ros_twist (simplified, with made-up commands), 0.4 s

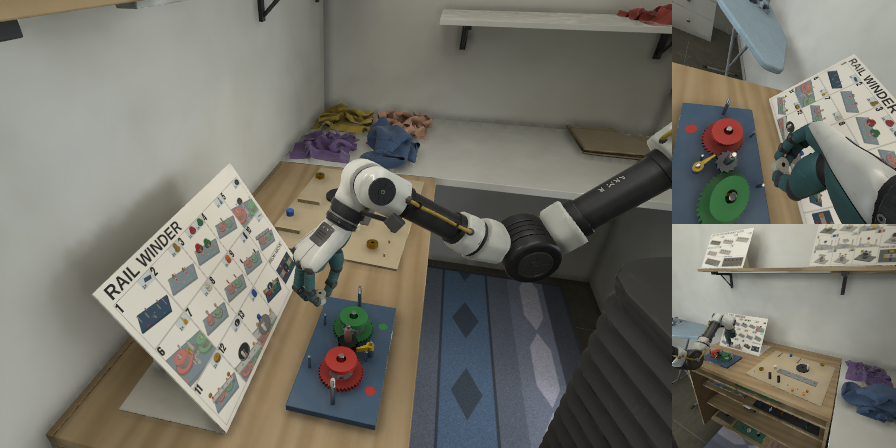R 621 -223 113, 1 0 -100, 85 53 1, 12, tips 15 33 124, 24 60 125, 5 60 125, -10 43 56, -22 42 51. Base. Camera 644 361 642, -7 -84 -54, -100 8 0

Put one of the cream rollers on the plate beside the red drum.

twist: {linear: {x: 0.043, y: 0.152, z: -0.008}, angular: {x: 0.01, y: -0.01, z: 0.66}}
gripper: {position: 0.000}
thumb: {thumb_x: 0.000, thumb_y: 0.000, thumb_z: 0.000}
index: {index_x: 0.000, index_y: 0.000, index_z: 0.000}
middle: {middle_x: 0.000, middle_y: 0.000, middle_z: 0.000}
ring: {ring_x: 0.000, ring_y: 0.000, ring_z: 0.000}
little: {little_x: 0.000, little_y: 0.000, little_z: 0.000}
cmd_vel: {linear: {x: 0.000, y: 0.000}, angular: {z: 0.000}}
